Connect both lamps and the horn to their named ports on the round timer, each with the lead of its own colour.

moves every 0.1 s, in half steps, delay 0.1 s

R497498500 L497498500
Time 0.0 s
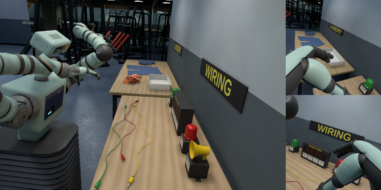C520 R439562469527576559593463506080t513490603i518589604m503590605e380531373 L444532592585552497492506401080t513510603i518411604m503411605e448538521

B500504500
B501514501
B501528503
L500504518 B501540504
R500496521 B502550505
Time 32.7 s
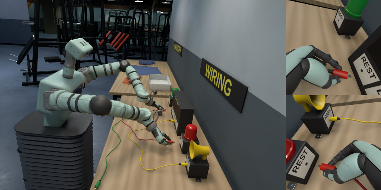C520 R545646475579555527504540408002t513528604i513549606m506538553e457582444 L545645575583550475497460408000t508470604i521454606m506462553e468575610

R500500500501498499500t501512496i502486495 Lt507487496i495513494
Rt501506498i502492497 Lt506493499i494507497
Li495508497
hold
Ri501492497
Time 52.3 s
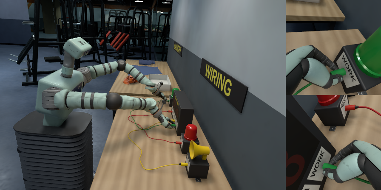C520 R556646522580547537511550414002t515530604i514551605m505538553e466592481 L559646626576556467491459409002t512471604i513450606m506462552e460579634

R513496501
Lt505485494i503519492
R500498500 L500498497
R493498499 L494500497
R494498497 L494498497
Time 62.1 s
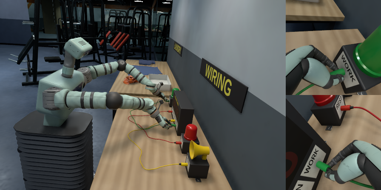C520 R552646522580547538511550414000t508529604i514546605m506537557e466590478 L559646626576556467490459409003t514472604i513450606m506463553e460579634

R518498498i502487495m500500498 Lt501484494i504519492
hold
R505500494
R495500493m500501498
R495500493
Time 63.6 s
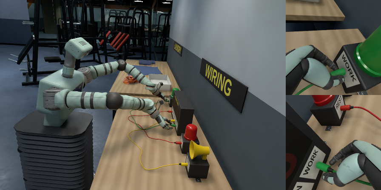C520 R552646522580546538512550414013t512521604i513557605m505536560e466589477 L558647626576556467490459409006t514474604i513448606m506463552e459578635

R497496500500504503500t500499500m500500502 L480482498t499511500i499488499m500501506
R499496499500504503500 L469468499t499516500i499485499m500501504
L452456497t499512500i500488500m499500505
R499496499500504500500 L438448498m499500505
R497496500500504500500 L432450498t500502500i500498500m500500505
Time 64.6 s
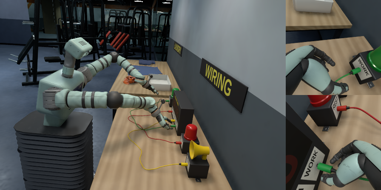C520 R553646522580550532503551414017t513518605i513560605m505536563e466590481 L536632626576555467490459409030t513490604i512432605m506464562e442566649

R499496499
R497496500499504501500
R499496499499504501500
R499496499500504503500
hold
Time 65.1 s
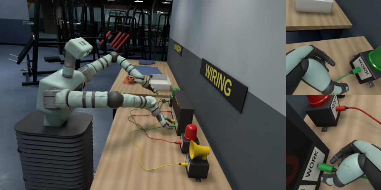C520 R553646522581551529499550414017t513518605i513560605m505536563e466590483 L536631626576556467490459409030t513490604i512432605m505464562e442566649

R499496499500502503500
R499496499500504503500
R499496499
R499496499500504500500
R499496499
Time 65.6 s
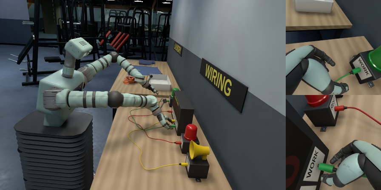C520 R554646522580553527495551414017t513518605i513560605m505536563e466591485 L536631626576556467490459409030t513490604i512432605m505464562e442566649

R497496500501502501500
hold
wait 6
R496498496t500506500i500496500
hold
R496498496i500496500
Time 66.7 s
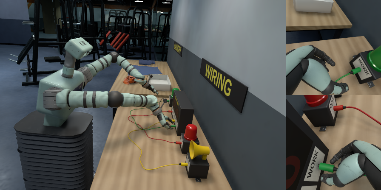C520 R554646522580554526494551414015t513519605i513559605m505536563e466591486 L536631626576556467490459409030t513490604i512432605m505464562e442566649

Rt500505500i500495500
hold
R496498499t500504500i500495500
Rt499505500i500495500
Ri500495500
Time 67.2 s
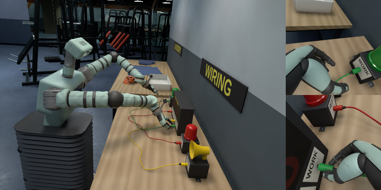C520 R554647522580554526494551414005t513527605i513553605m505536563e466591486 L536631626576556467490459409030t513490604i512432605m505464562e442566649

R497496497t500506498i501494498
Rt502518492i503481492m500500498
Rt504529485i506471484m500500497
Rt505532483i507470482
Ri507469482m500500497
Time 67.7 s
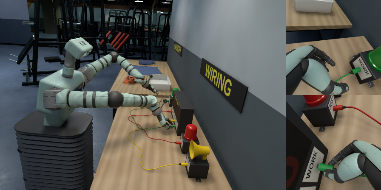C520 R554647522580554526494551414001t513530604i513550605m505536561e466591486 L536632626576556467490459409030t513490604i512432605m505464562e442566649

Rm500500497
Rt504531483
Rm500500497
R497496497
R498496496
R501494496m500500498
R507494495
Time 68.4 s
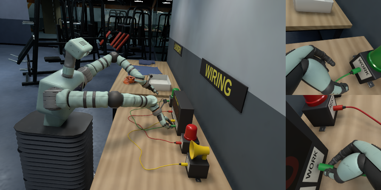C520 R554647522580554526494551414000t513530604i513550605m505537556e466591486 L536631626576556467490459409030t513490604i512432605m505464562e442566649

R510496498
R513496498499500499500m500501498
R517496499
R517496502t509529485
R516496501
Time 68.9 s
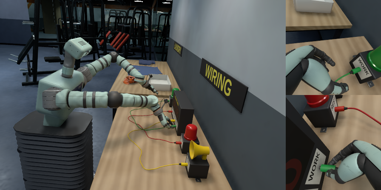C520 R555646521580554525493550414000t507532603i513550605m505538553e466593488 L536631626576556467490459409030t513490604i512432605m505464562e442566649

R518498500t510528485
R518498500
R513498501
hold
hold
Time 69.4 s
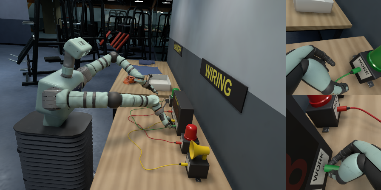C520 R557646522580554525493550414000t504533602i513551605m505538553e465594491 L536631626576556467490459409030t513490604i512432605m505464562e442566649

hold
Re495500520
Re496492526
Re496494526 L500498500
R510498504493498499500
R510496504484498499500
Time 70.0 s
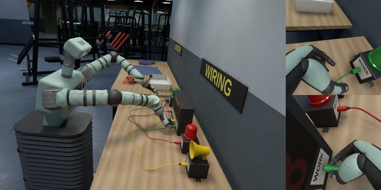C520 R557646522580554525493550414000t503533602i513551605m505538553e465591493 L536631626576555467490459409030t513490604i512432605m505464562e442566649

R509496505477500498500
R509496505474500499500
R509498505476498497500e472558567
R504498501479498497500e463572569
R500496500486498498500e467562551
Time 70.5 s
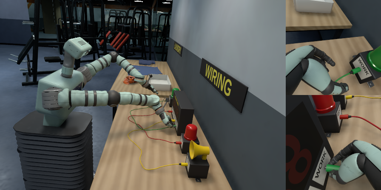C520 R558646522580559514492533406000t503534601i513551605m505538553e461599506 L536631626576556467490459409030t513490604i512432605m505464562e442566649

hold
hold
hold
Rt512523489i506471485
Rt505510497i502487496e507488490
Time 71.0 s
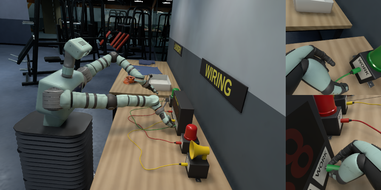C520 R558646522580560510492527404000t503534601i513552605m505538553e457607513 L536631626576556467490459409030t513490604i512432605m505464562e442566649

Rt500499500i500501500e514476478
Re520470472
R497498497t501498500i500501499
R493498496t500497500i500500499
R487496496504500496500t501494501i500503500
